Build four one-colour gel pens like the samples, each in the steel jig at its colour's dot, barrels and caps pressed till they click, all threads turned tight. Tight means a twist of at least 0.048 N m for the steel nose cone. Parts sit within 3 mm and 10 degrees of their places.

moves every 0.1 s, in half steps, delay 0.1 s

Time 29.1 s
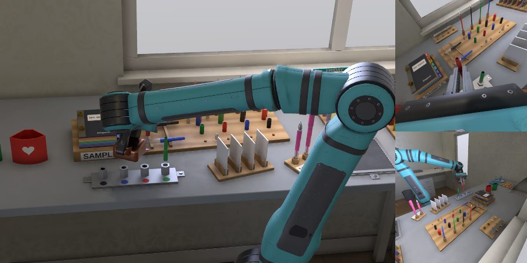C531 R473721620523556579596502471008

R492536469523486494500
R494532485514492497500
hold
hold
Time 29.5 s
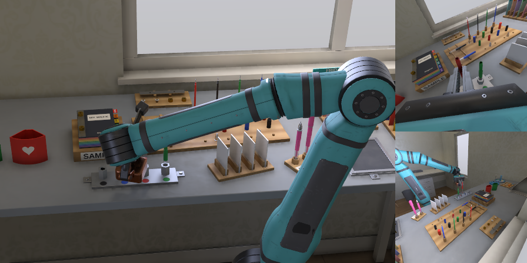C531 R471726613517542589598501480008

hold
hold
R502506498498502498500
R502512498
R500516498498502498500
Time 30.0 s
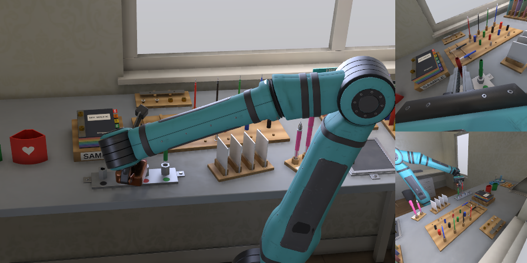C531 R471727613517542589598501480008

R500516498
R500512498
R500510498
R500508498
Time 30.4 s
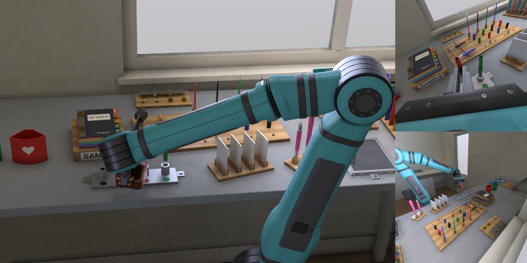C531 R471730613518543589598500480008

R500508498
R500506498
hold
hold
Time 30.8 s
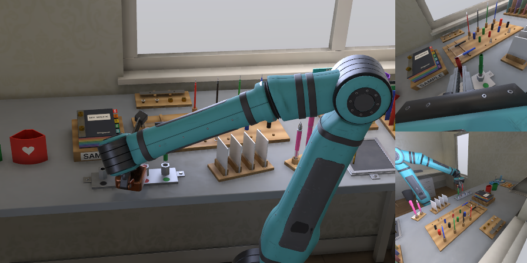C531 R471731613518543589598500480008

hold
R502506498
R502514498
R500526498
R500534498
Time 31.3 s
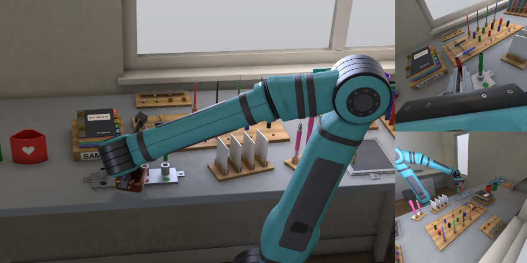C531 R471732613518543589598500480008

R500532498
R500526498
hold
hold
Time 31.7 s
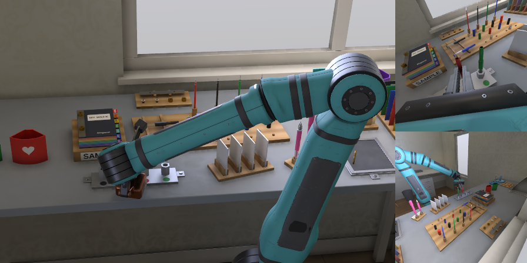C531 R471737613518541589598500480008

hold
R502502500
R502498500
hold
hold
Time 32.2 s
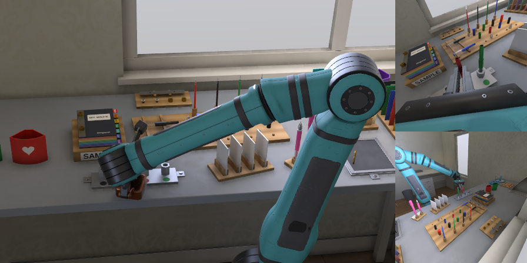C531 R471737613518542589598500480008

hold
R502498498500500500512
hold
hold
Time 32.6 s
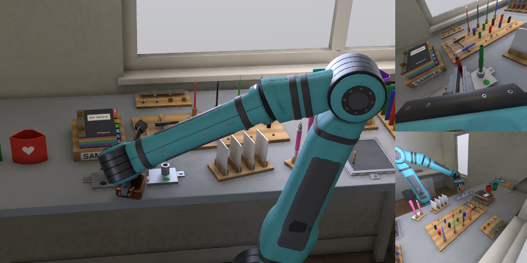C531 R471737613518543589598500480018

hold
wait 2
R496482482498502500500
R494466469494506501503
R496452462484512503500
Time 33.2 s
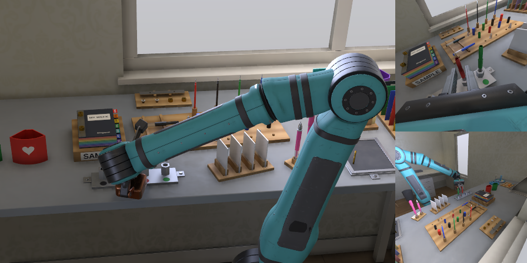C531 R471736612518543588598500480020

R501446467475520505500
R508444480467526510500
R511444493464528512500
R518450511462530514500
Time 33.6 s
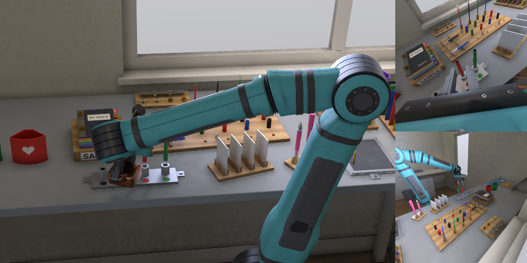C531 R471727607526556578595500469023

R521458524463530515500
R526470537466530516500
R526480543466530518500
R526490547468528521500
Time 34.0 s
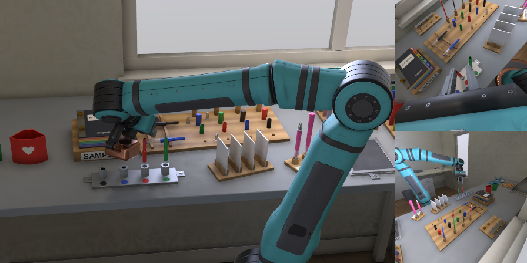C531 R475721611532574559588500452023

R528496549469528522500
R526502550470528524500
R524506549470528523500
R523508550471528524500
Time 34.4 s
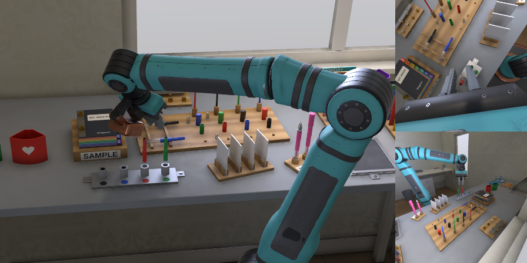C531 R479721620530588538579500438023

R522510549472528526500
R521512551473530527500
R520514550475530529500
R518518550475530529500
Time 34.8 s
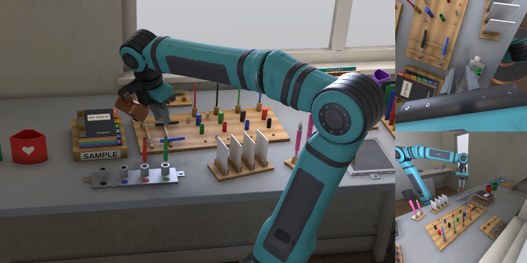C531 R483723629520596518567499426023

R518520550478528531500
R517522549478528531500
R516524549481528533500
R516526549481530533500
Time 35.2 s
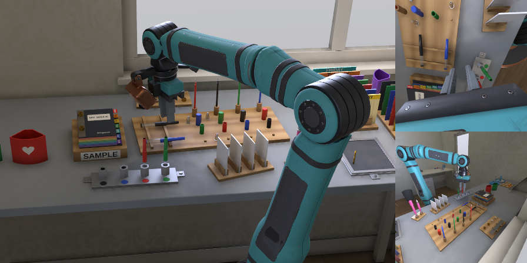C531 R486727638504600502554499416023

R513528548484528535500
R512532545483528534500
R512536544487528536500
R509542539486530536500
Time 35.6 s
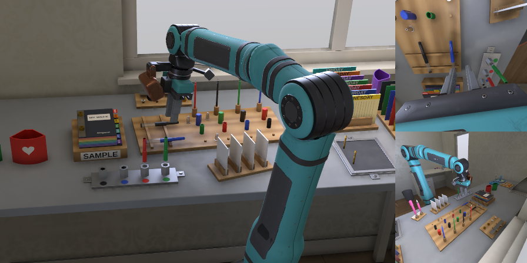C531 R488732646483598492539499408023

R506548535489528534500
R503552522492524529500
R501552511496518522500
R499536502498510514500
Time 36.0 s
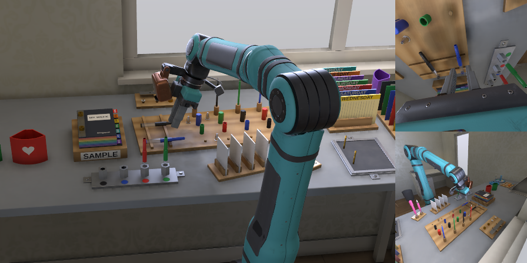C531 R489741651463592490524499403023

R500520500
hold
hold
hold
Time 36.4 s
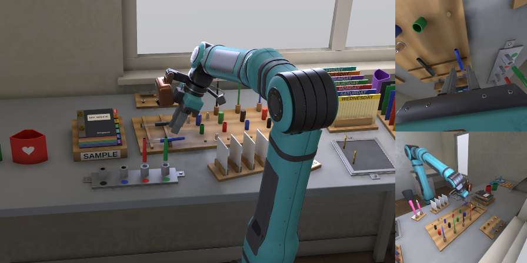C531 R489745652459591490521499402023

R498518498502500500500
R498536498504500501500
R498542498
R500534498
R500522498
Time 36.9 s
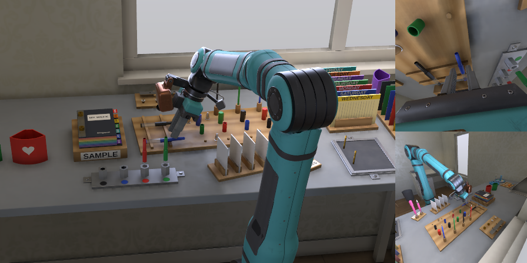C531 R488749652459591491521500402023

R500512500
R500506498
R500502498
hold
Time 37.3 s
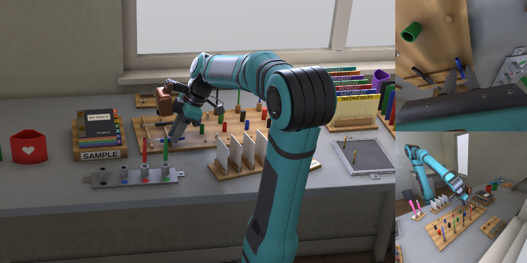C531 R488752652459591492521501402023

R500498498500500500477
hold
hold
hold
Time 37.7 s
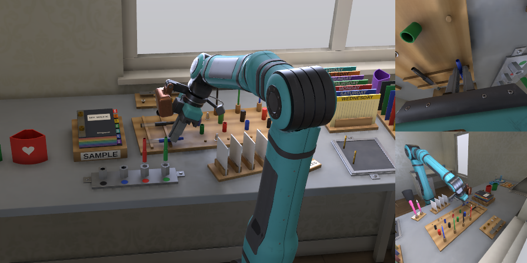C531 R488752652459591492521501402009

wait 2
R500476498500500498500
R500454498501496494500
R501436494505490485500
R500432490508482473500
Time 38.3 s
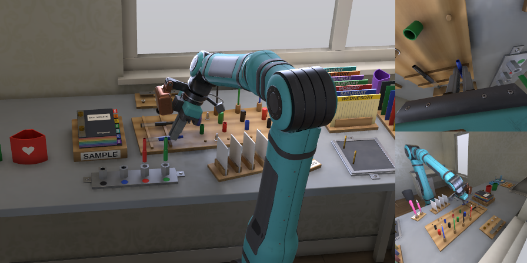C531 R488750652460591491522500402008

R496434483510476465500
R492438477512474464500
R488440471513474464500
R485444469515474463500
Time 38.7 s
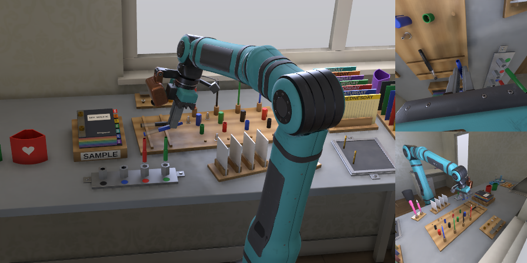C531 R488739650477597493534501406008

R482446465517474464500
R479450464518474464500
R477452460519476467500
R475454459520476468500
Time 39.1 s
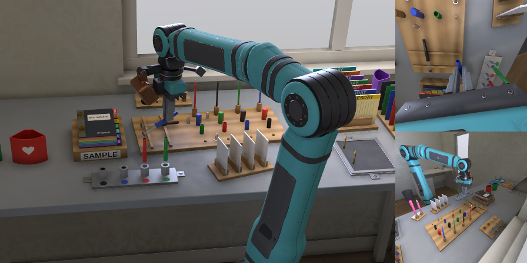C531 R485730644499600500548501412008

R472458458521474468500
R470462457522474469500
R469464457523474470500
R467464455525474471500
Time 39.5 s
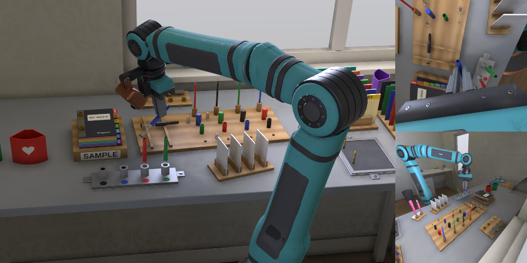C531 R480723637517598514561501420008

R464466455527474470500
R463470454528474471500
R464474454528474474500
R463476453529474475500
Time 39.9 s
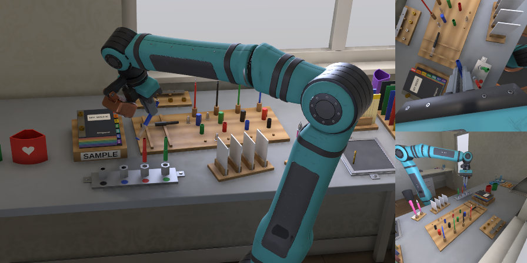C531 R474718630530590532572501431008

R460480452530476476500
R458484452531476477500
R458490451532474479500
R459496453534474479500
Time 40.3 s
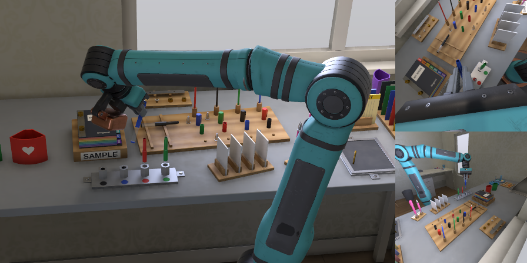C531 R468714622536578552582501442008

R461506454535474480500
R460518456535474481500
R467532464534474484500
R473542473533476486500
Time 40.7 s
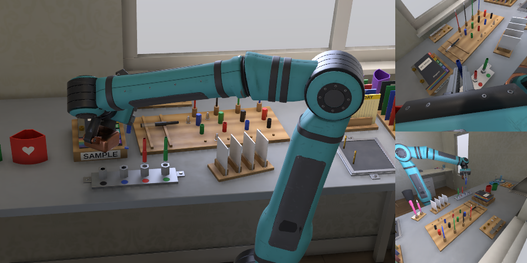C531 R461715615535561571590500456008

R484550483527480488500
R491550493520484492500
R497538497513490495500
hold
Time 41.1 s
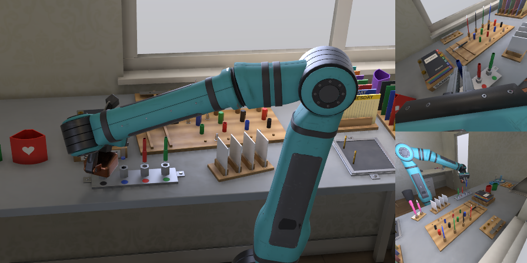C531 R457723612529545585595500467008

hold
hold
hold
R503504497
R503510497498498501500
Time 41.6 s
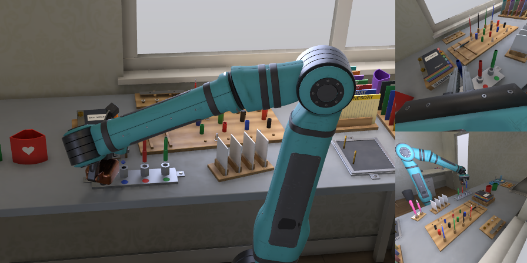C531 R457726612528542586595500470008

R503514497
R501514497
R501512497
R501510497
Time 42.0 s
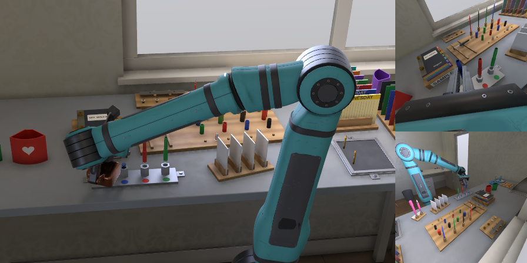C531 R457728612527543586595500470008

R501508497
R501508497
R501506497
hold
